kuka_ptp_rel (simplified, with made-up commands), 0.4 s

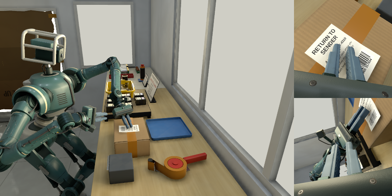R joints 18 64 -4 122 112 -49 -124, 445 -195 233, 46 85 -26, -12 -23 -97, 12. L joints 114 13 -124 98 -120 27 68, 539 -77 120, 53 -52 -67, -71 -70 -2, 12. Torso joints 292. Base. Camera 836 -1057 690, -18 91 -36, 98 19 -1

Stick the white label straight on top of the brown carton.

R: PTP_REL {A1 0.17, A2 -0.18, A3 -0.29, A4 -0.12, A5 -0.20, A6 0.02, A7 -0.06}
L: PTP_REL {A1 0.06, A2 0.58, A3 0.64, A4 0.23, A5 -0.81, A6 0.05, A7 0.31}
